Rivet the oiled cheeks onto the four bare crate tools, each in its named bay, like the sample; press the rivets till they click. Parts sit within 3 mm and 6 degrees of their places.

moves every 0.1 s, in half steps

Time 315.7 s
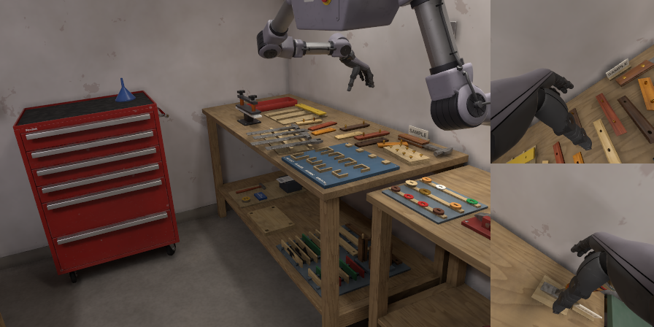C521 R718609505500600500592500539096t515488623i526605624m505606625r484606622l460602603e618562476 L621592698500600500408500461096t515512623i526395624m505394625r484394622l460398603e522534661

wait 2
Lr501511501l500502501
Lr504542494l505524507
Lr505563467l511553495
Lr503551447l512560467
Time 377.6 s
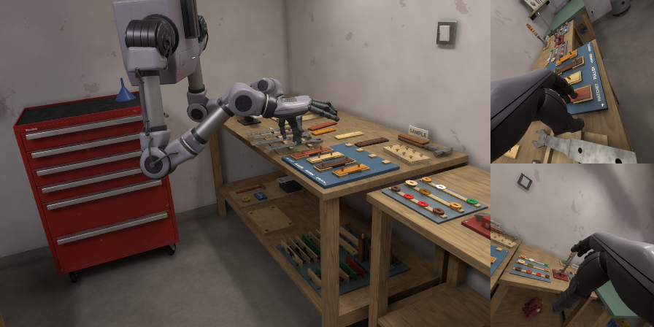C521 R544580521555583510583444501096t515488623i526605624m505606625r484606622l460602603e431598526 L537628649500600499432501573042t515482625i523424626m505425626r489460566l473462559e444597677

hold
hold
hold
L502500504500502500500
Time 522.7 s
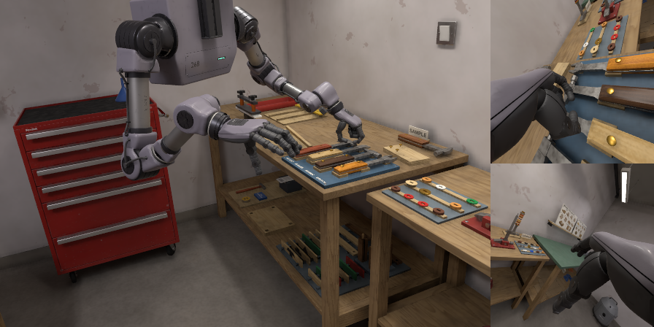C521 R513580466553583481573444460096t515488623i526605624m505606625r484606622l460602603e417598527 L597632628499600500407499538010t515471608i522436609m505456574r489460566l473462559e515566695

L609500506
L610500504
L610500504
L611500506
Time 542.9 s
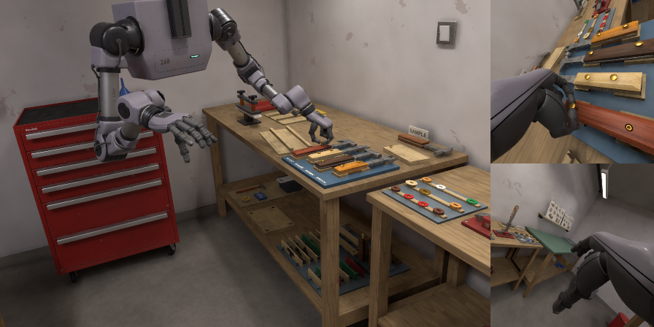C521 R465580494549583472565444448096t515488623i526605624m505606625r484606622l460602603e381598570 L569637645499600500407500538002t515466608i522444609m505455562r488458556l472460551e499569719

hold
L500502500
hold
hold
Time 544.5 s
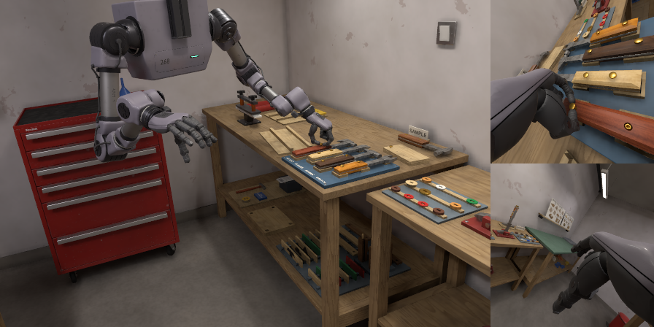C521 R465580494549583472565444448096t515488623i526605624m505606625r484606622l460602603e381598570 L569638645499600500407500537005t515468608i522442610m505455562r488458556l472460551e498570718

Lt501505500i501493500m500501503r500501503l500501502
Lt501504500i501494500m500501506r500501505l500501504
Lt500501500m500500507r500502506l500501505
L501498502t500499500m500500506r500501506l500501505
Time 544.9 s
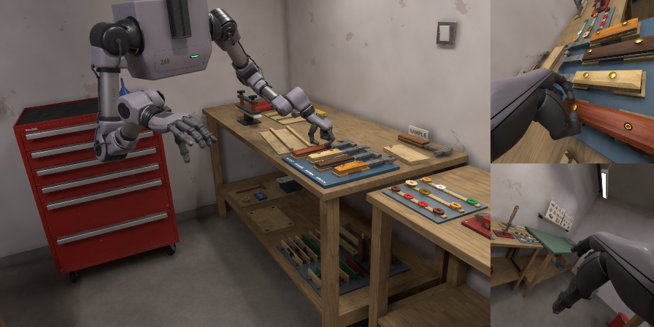C521 R465580494549583472565444448096t515488623i526605624m505606625r484606622l460602603e381598570 L569638645499600500407500537011t516472608i522436610m505456568r489460561l473461554e498570718

L509482500m500500506l500501504
L522466499r500500503l500501503
L554468497l500500502
L584480496m500500501
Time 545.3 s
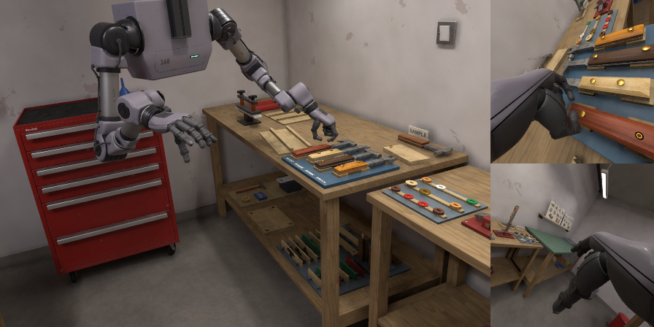C521 R465580494549583473565444448096t515488623i526605624m505606625r484606622l460602603e381598570 L574633645499600500407500537010t515471608i522436610m505456574r489460565l473463559e506565720

L601490495
L603494494501500497500
L601498495
L603500494
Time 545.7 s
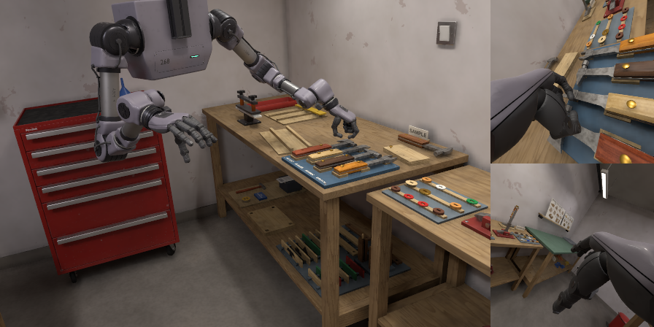C521 R465580494549583472565444448096t515488623i526605624m505606625r484606622l460602603e381598570 L595632644500600500407500538010t515471608i522436610m505456574r489460566l473462559e516568711

L604500496
L601500495
L601500495
L603500494
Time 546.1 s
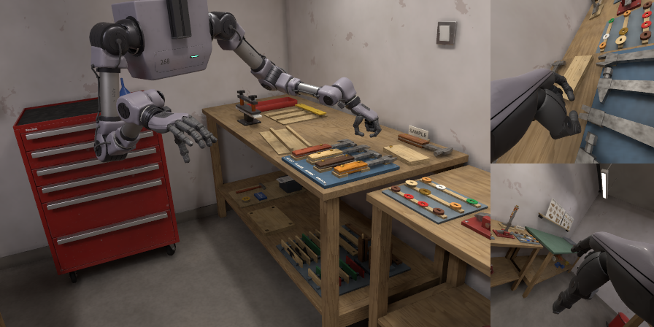C521 R465580494549583472565444448096t515488623i526605624m505606625r484606622l460602603e381598570 L617632643500600500407500538010t515471608i522436610m505456574r489460566l473462559e525574695

L602506496
L595512495
L568522495
L544528495
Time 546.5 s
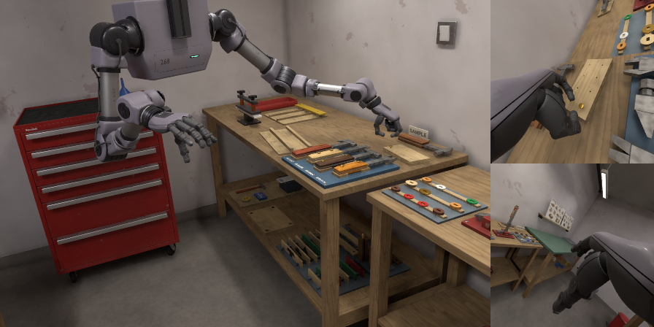C521 R465580493549583472565444448096t515488623i526605624m505606625r484606622l460602603e381598570 L636634642500600499407500538010t515471608i522436610m505456574r489460566l473462559e536573674

L517522499
hold
hold
hold
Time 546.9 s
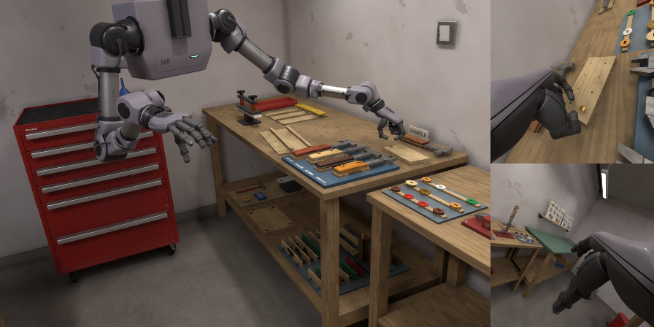C521 R465580494549583472565444448096t515488623i526605624m505606625r484606622l460602603e381598570 L638637641500600500407500538010t515471608i522436610m505456574r489460566l473462559e538573669

hold
hold
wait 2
L503512496
L503522492
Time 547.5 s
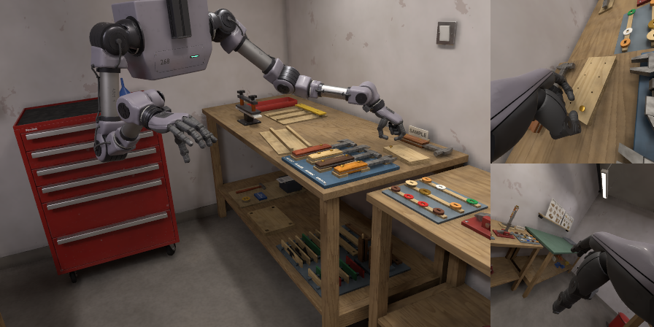C521 R465580494549583473565444448096t515488623i526605624m505606625r484606622l460602603e381598570 L638638641500600500407500538010t515471608i522436610m505456574r489460566l473462559e538573668

L502526490
L499528494500498500500
L499526498
L500524500
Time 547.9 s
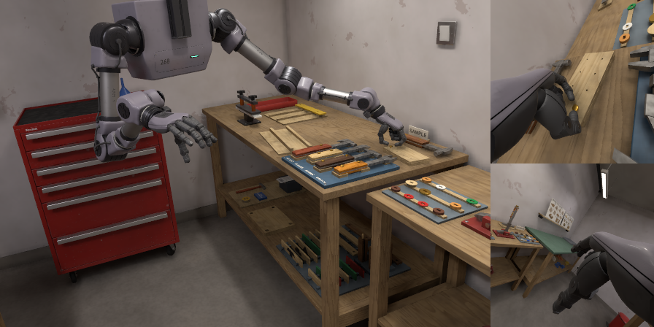C521 R465580494549583472565444448096t515488623i526605624m505606625r484606622l460602603e381598570 L638643640500600500407500537010t515471608i522436610m505456574r489460566l473462559e539573663

L500514500
hold
hold
hold
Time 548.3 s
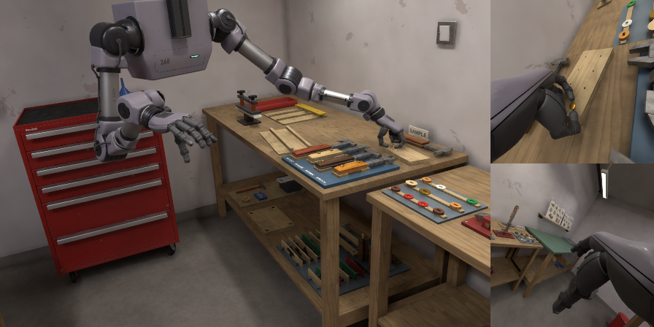C521 R465580494549583472565444448096t515488623i526605624m505606625r484606622l460602603e381598570 L638645640500600500407500537010t515471608i522436610m505456574r489460566l473462559e539572662

hold
Lt500497500i500503500
Lt500495500i500505500
hold
Li500505500
Lt500498500i500504500
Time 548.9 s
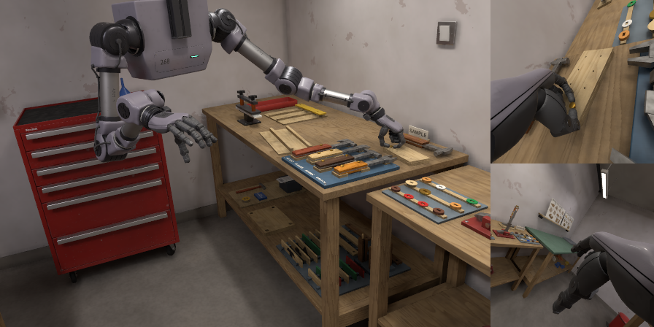C521 R465580494549583472565444448096t515488623i526605624m505606625r484606622l460602603e381598570 L638645640500600500407500537003t515467608i522441610m505456574r489460566l473462559e539572662

Lt500498500
Lt500500499i500501499
Lt501498498i500503498m500500497r500499498l500500498
L500492500t501497497i500504497r500500497
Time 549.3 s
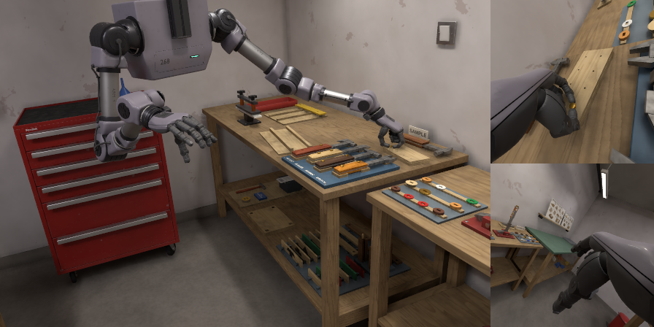C521 R465580494549583472565444448096t515488623i526605624m505606625r484606622l460602603e381598570 L638645640500600500407500537003t515467608i522443609m505456573r489460565l473462559e539572662

L500478500t501495498i500505498m500500497r500500497l500500497
L496458500m500500497r500500497
L485434500m500500497r500500497l500500498
L456430501m500500497r500500497l500500498
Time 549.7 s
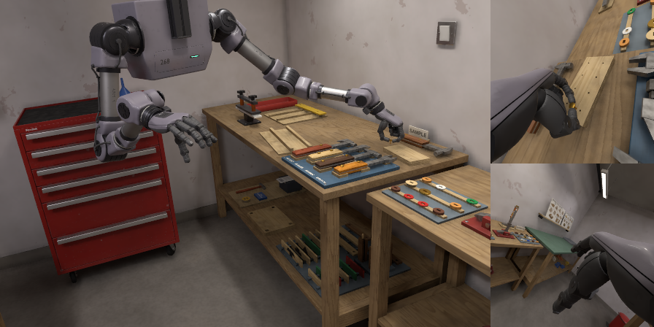C521 R465580493549583473565444448096t515488623i526605624m505606625r484606622l460602603e381598570 L638639640501600500407500537001t515466608i522443609m505456570r489460562l473462556e537574670

L423448501m500500497r500499497l500500498
L395476498
L384492497m500500497r500499497l500499498
L386500496
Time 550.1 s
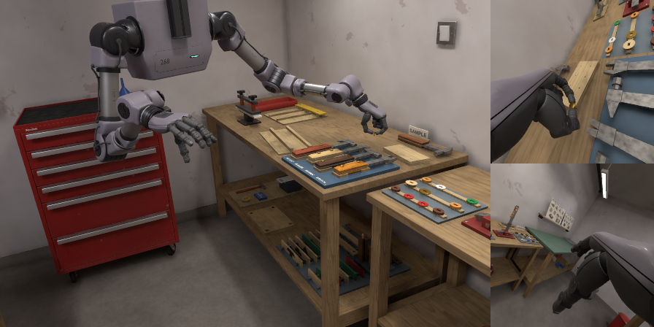C521 R465580494549583473565444448096t515488623i526605624m505606625r484606622l460602603e381598570 L618629640501600501407501537001t515466608i522443609m505456566r488459558l473462554e526575692

L388502497
L386502498m500499498r500499499l500499498
L385502499
L387502500
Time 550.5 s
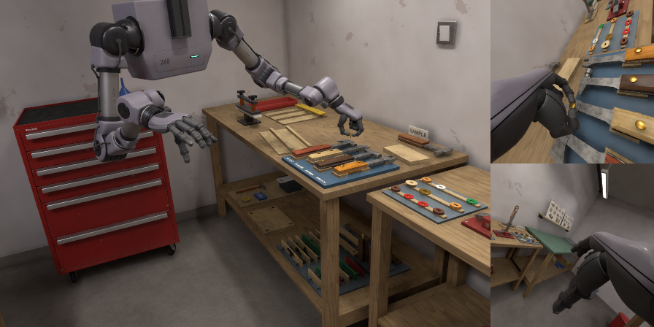C521 R465580494549583473565444448096t515488623i526605624m505606625r484606622l460602603e381598570 L595629639501600500407501537002t515466608i522443609m505455563r488458556l472461551e515572708

L386502498
L386502498
L385502499
L386504498
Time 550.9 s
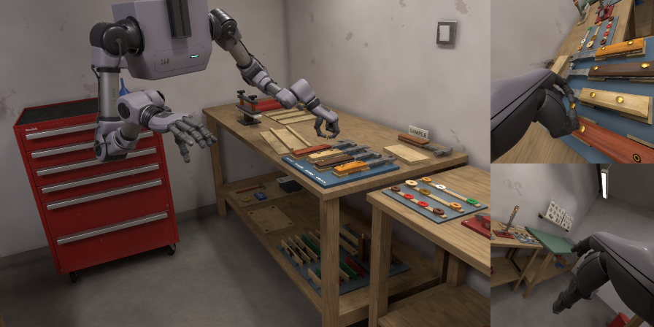C521 R465580494549583473565444448096t515488623i526605624m505606625r484606622l460602603e381598570 L571629639501600500407501537002t515466608i522443609m505455563r488458556l472460551e502571716

L389506499
L404512498
L429518500
L457516498
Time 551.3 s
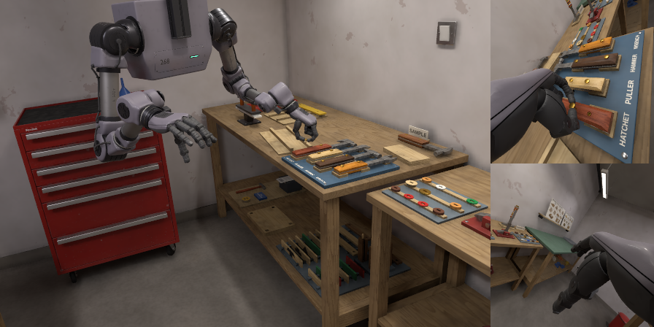C521 R465580494549583472565444448096t515488623i526605624m505606625r484606622l460602603e381598570 L551631639501600500407501537002t515466608i522443609m505455563r488458556l472460551e480578715

L484508499
hold
L503500501
hold
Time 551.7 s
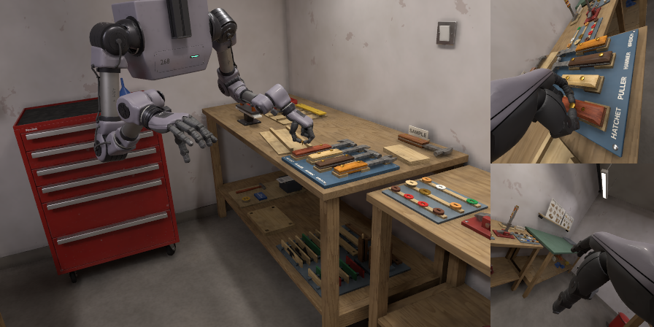C521 R465580494549583472565444448096t515488623i526605624m505606625r484606622l460602603e381598570 L549632639501600500407501537002t515466608i522443609m505455563r488458556l472460551e476579713

hold
hold
hold
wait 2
L499512494
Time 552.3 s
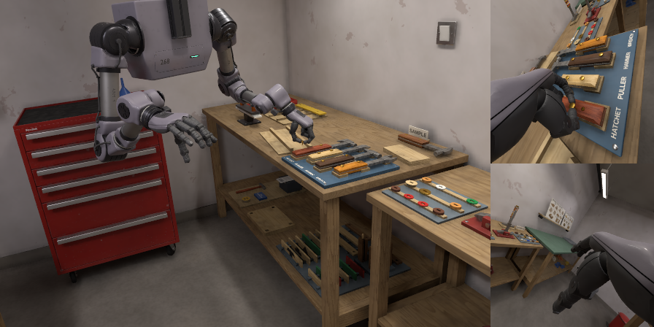C521 R465580494549583473565444448096t515488623i526605624m505606625r484606622l460602603e381598570 L549632639500600500407500537002t515466608i522443609m505455563r488458556l472460551e477579713

L501522488
L499522489
L500516496
L501512502
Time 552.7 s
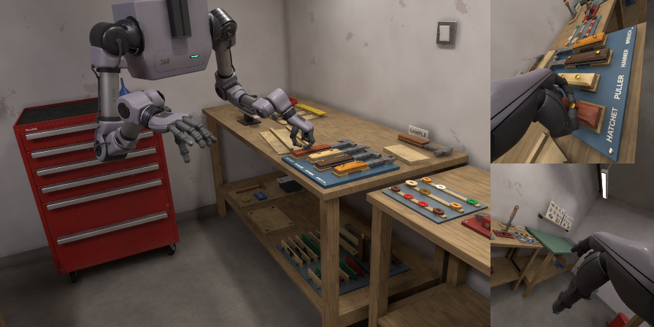C521 R465580494549583472565444448096t515488623i526605624m505606625r484606622l460602603e381598570 L549637637500600500407500537002t515466608i522443609m505455563r488458556l472460551e473583709

L501508502
L500506500
hold
hold
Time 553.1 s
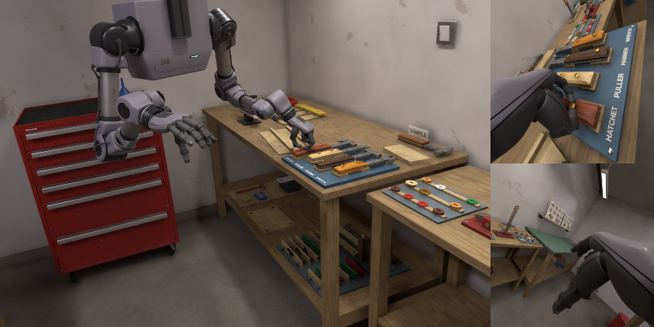C521 R465580494549583472565444448096t515488623i526605624m505606625r484606622l460602603e381598570 L549638637500600500407500537002t515466608i522443609m505455563r488458556l472460551e473583708

hold
L500502500
L498506501
hold
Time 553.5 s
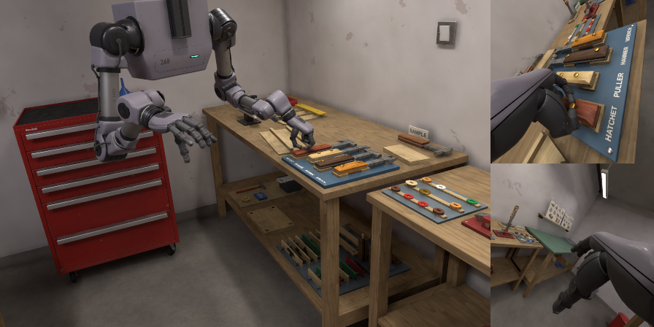C521 R465580494549583472565444448096t515488623i526605624m505606625r484606622l460602603e381598570 L549638637500600500407500537002t515466608i522443609m505455563r488458556l472460551e472583708

hold
hold
Lt500498500i500503499
Lt500499500i500501500
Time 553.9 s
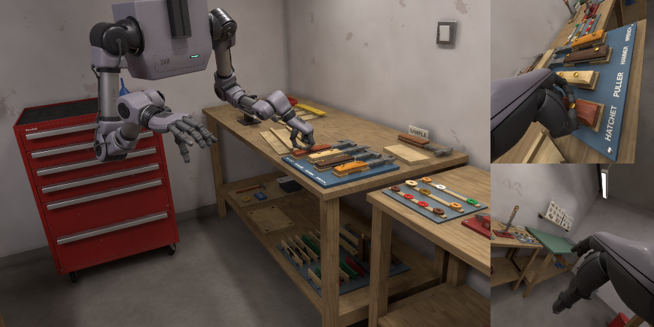C521 R465580494549583472565444448096t515488623i526605624m505606625r484606622l460602603e381598570 L549638637500600500407500537002t515467608i522443609m505455563r488458556l472460551e472583708

Lt500501500i500499500
hold
Lt500501499i500499499
Lt500501500i500499500
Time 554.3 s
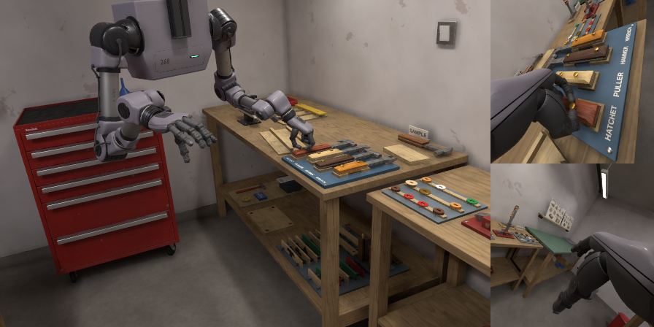C521 R465580494549583472565444448096t515488623i526605624m505606625r484606622l460602603e381598570 L549638637500600500407500537004t515468608i522442609m505455563r488458556l472460551e472583708

Lt500505500i500494500m500500501
Lm500501505r500502505l500501504
Lt500503500m500500506r500503506
Lt501500500m500500506r500502507l500501505
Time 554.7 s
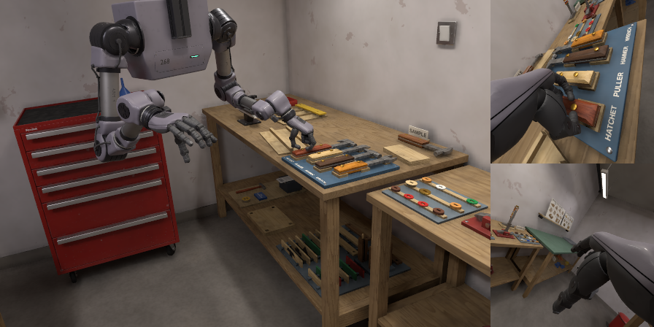C521 R465580494549583472565444448096t515488623i526605624m505606625r484606622l460602603e381598570 L549638637500600500407500537011t515472608i522436609m505456568r489460561l473461554e472583708

L500486500m500500506r500500505l500501505
L500462500m500501505r500500504
L500446500
L500442500l500500501
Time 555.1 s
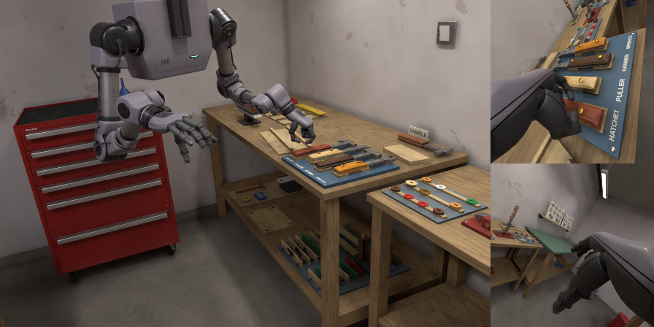C521 R465580494549583473565444448096t515488623i526605624m505606625r484606622l460602603e381598570 L549630637501600500407501537010t516471608i522436609m505457574r489460566l473462559e475581711

L500456500m500500501
L500480500
hold
hold
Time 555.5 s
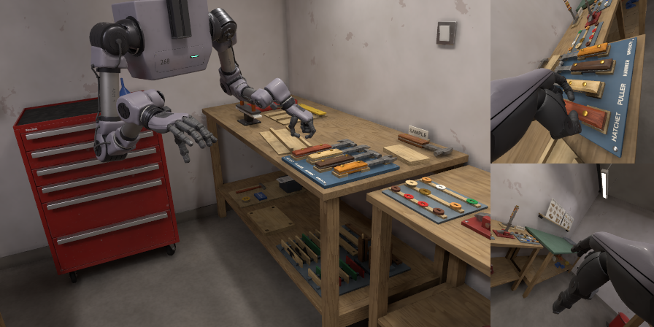C521 R465580494549583472565444448096t515488623i526605624m505606625r484606622l460602603e381598570 L549626637500600500407500537010t516471608i522436609m505457574r489460566l473462559e479578714

hold
Lt503498501i500496502m500500501
Lt522487503i502480509m500501515r500500507l500500502
Lt541469497i504454508m500471545r500492533l501501514
Lt544452483i506437493m500418544r497451553l496478540
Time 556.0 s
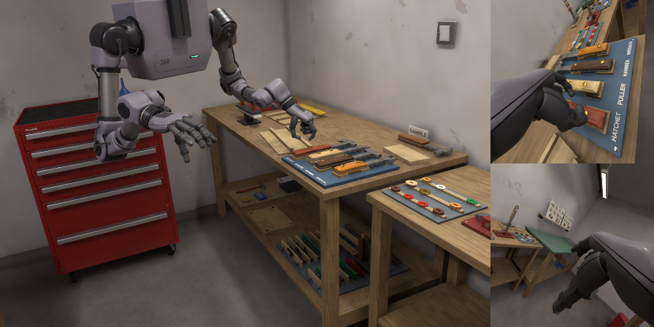C521 R465580494549583472565444448096t515488623i526605624m505606625r484606622l460602603e381598570 L549626637500600500407500537009t529465611i523424616m505458584r489461570l473463561e479579714

Lt524444469i506444479m500398514r492407532l487435537
Lt497452468m500423486r492408500l483419511
Lt487471480m500468482l487441489
Lt491490494i500501501m500494494
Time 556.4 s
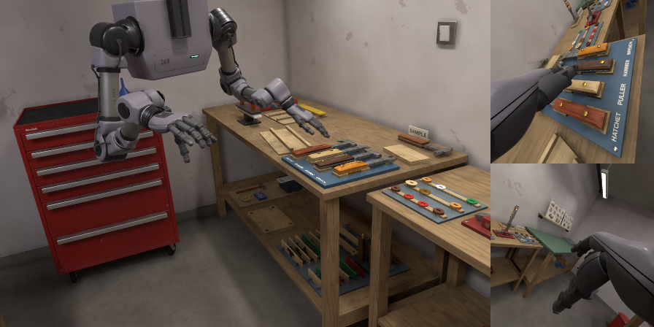C521 R465580494549583472565444448096t515488623i526605624m505606625r484606622l460602603e381598570 L549626637500600500407500537029t560400576i530359599m505353609r481363605l458387594e479579714

Lt498506505i497523519m500521512r501505504l499497497
Lt496521511i494555530m500568515r505546518l504517510
Lt486534511i492583521m500596482r508588499l513559509
Lt473544503m500577455r507586461l515574482
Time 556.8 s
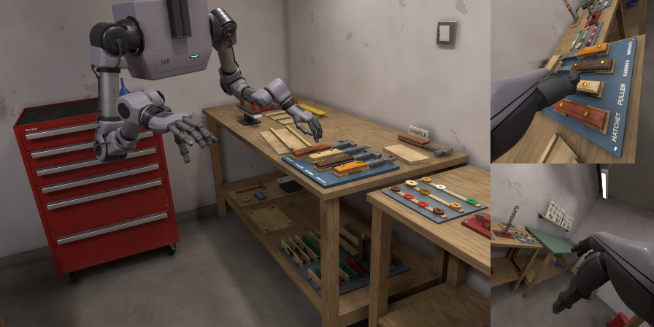C521 R465580494549583472565444448096t515488623i526605624m505606625r484606622l460602603e381598570 L549626637500600500407500537000t552416585i524411628m505421621r485410620l462406602e479579714

Lt471538496i497537498m500535453r503551447l511556461
Lt479525496i499510498m500505480l504523465
Lt491510496i500502499m500501494
Lt497502497i500503499m500500498r500500497l500501494
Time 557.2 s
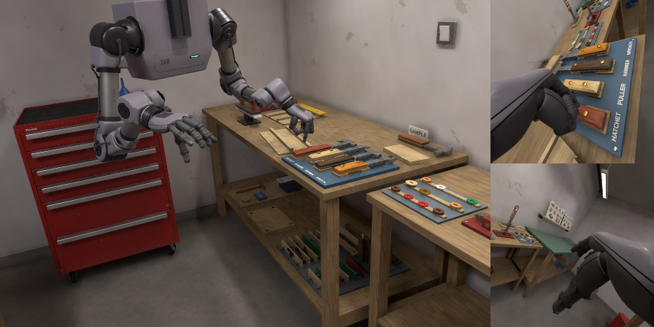C521 R465580494549583472565444448096t515488623i526605624m505606625r484606622l460602603e381598570 L549626637500600500407500537000t523454583i521447626m505456577r489460567l473462564e479579714

L500508500t498502497i500506498l500500495
L499524503500502500500
L497528504
Lt499501500
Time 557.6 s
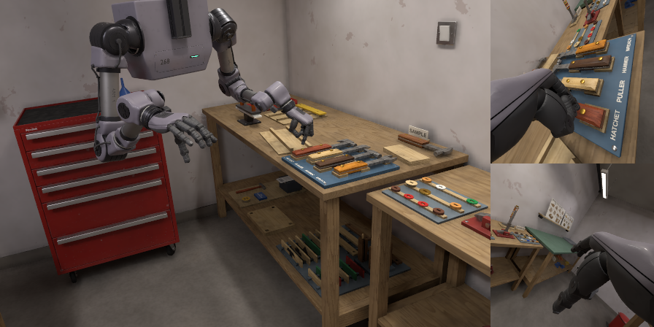C521 R465580494549583472565444448096t515488623i526605624m505606625r484606622l460602603e381598570 L549630638500600500407500538000t522455580i520453624m505456575r489460567l473462559e477579713

L501504502
hold
hold
L500506500
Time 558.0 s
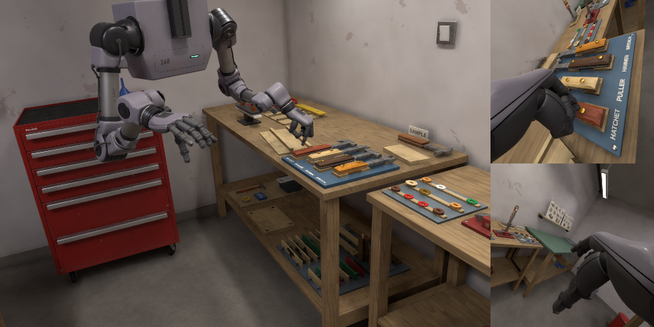C521 R465580494549583473565444448096t515488623i526605624m505606625r484606622l460602603e381598570 L549630638500600500407500538000t521456580i520453624m505456575r489460567l473462559e477579713

L500512500
L499516498
L499516498
L500516500
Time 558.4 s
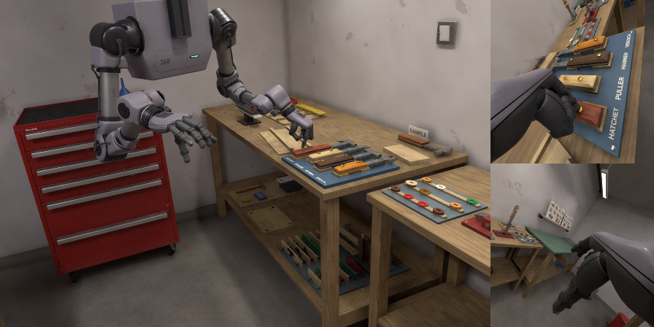C521 R465580494549583472565444448096t515488623i526605624m505606625r484606622l460602603e381598570 L549633638500600500407500538000t521456580i520453624m505456575r489460567l473462559e475581711

L501516502i500501500
L497522504i500501500
L495526504i500499501
L494526505i500495502
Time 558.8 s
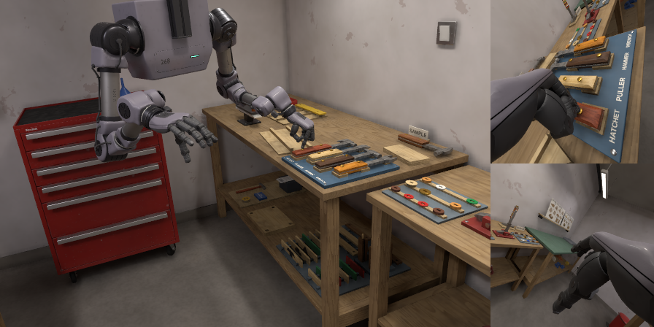C521 R466580494549583472565444448096t515488623i526605624m505606625r484606622l460602603e381598570 L550634637501600499407502538000t521457580i520459622m505456575r489460567l473462559e474581711

Li501492503
Li501491504
Li501490504
L492518506i501489504
L495496509i501488504
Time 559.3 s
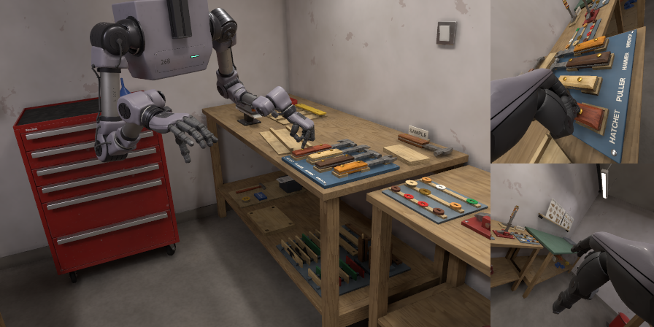C521 R465580494549583473565444448096t515488623i526605624m505606625r484606622l460602603e381598570 L549634637501600499407501538000t521456580i520458623m505456575r489460567l473462559e475581711

L509472514i501489504
L550468523i501491503
L587478534i500499500
L595500537i500502499
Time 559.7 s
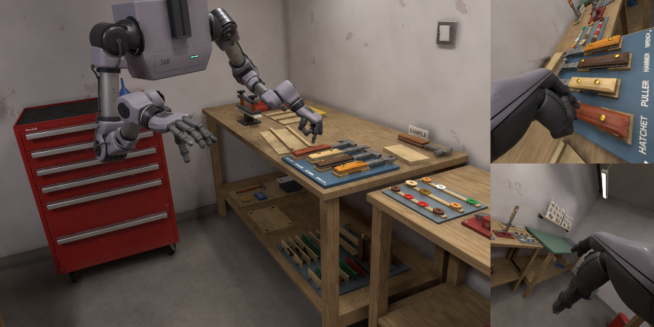C521 R465580494549583473565444448096t515488623i526605624m505606625r484606622l460602603e381598570 L561630643500600500407500538000t521456580i521450625m505456575r489460567l473462559e494569721

L573516530i500504499
L540526514i500503499
L513526505
L500526500i500501500
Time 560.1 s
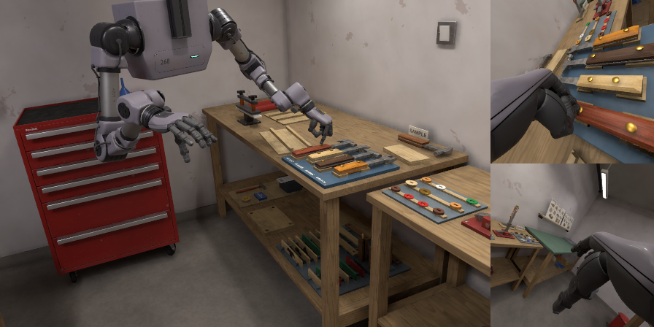C521 R465580494549583472565444448096t515488623i526605624m505606625r484606622l460602603e381598570 L569634645501600499407501538000t521456580i520455623m505456575r489460567l473462559e503564722

L496528502i500501500
hold
Li500495502
hold
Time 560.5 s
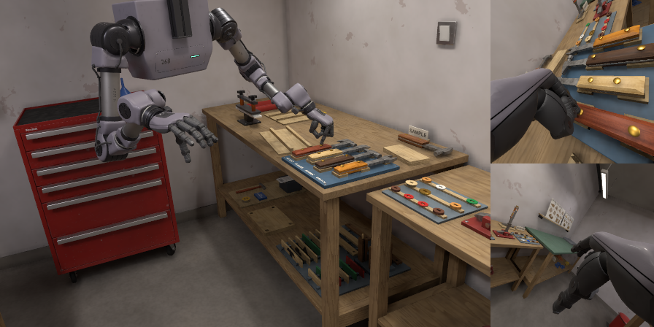C521 R466580494549583473565444448096t515488623i526605624m505606625r484606622l460602603e381598570 L570634645501600499408501538000t521457581i520459622m505456575r489460567l473462559e501567721

Li501490504
L489518505i501490504
L492496502i501489504
L497474493i501491503
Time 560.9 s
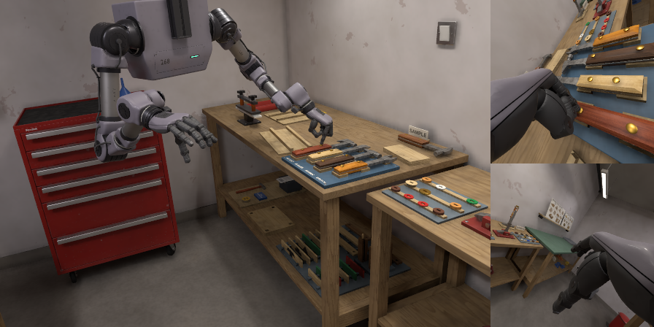C521 R465580494549583473565444448096t515488623i526605624m505606625r484606622l460602603e381598570 L569633645500600500407500538000t521456580i520452625m505456575r489460567l473462559e502565722

L515468457i501491503
L533478425i500499500
L531504415i500501500
L523520432
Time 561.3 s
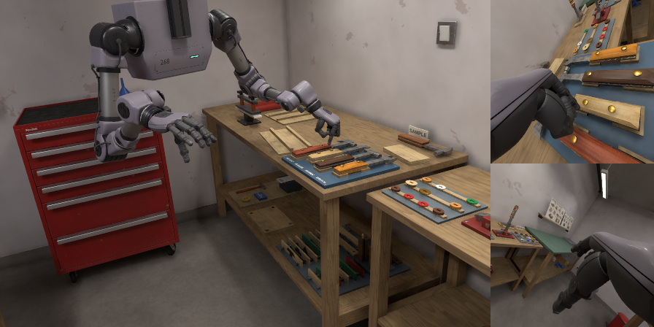C521 R465580493549583472565444448096t515488623i526605624m505606625r484606622l460602603e381598570 L575631631500600500407500538000t521456580i520453625m505456575r489460567l473462559e501579708

L514526465
L506526489
L500524500
L497528504i500499500
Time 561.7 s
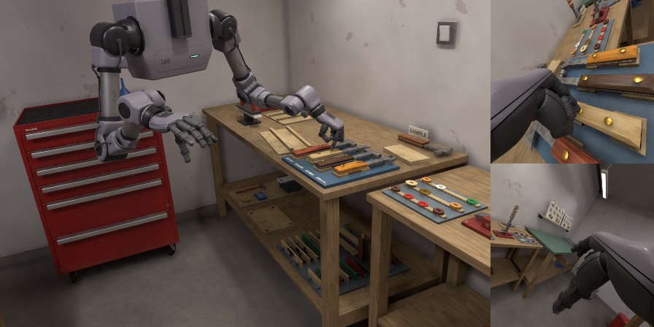C521 R466580494549583472565444448096t515488623i526605624m505606625r484606622l460602603e381598570 L577634628501600499407501538000t521456580i520457623m505456575r489460567l473462559e498587698

hold
Li500494502
L488524508
Li501493503
L488520508i501492503
L486498509
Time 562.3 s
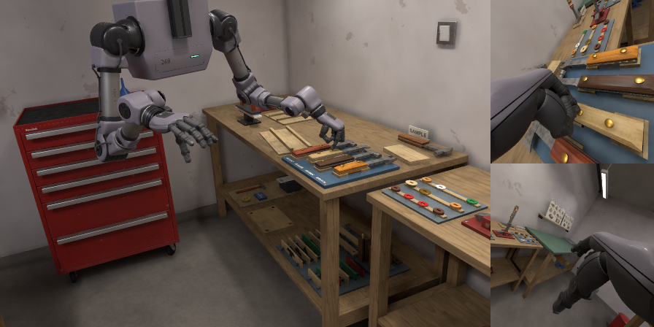C521 R466580494549583473565444448096t515488623i526605624m505606625r484606622l460602603e381598570 L577634627501600499407502538000t521456580i520458622m505456575r489460567l473462559e497587697

L480478505i501491504
L457472489i500495502
L434478473i500501500
L433502474i500504499
